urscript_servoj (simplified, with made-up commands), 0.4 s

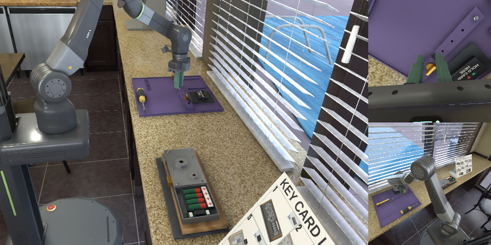R joints -23 42 79 0 59 70, 577 147 960, 0 0 -100, 73 69 0, 20. Torso joints 481. Base. Camera 261 -1140 1544, 23 83 -51, 97 -24 5
servoj([-0.3998, 0.7331, 1.3851, -0.0050, 1.0226, 1.2144])
rq_move(208)
set_torso([0.481])
set_base([0.000, 0.000, 0.0000])

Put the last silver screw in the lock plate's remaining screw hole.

servoj([-0.4974, 0.8241, 1.2237, 0.0049, 1.0914, 1.0055])
set_base([0.000, 0.000, -0.0001])
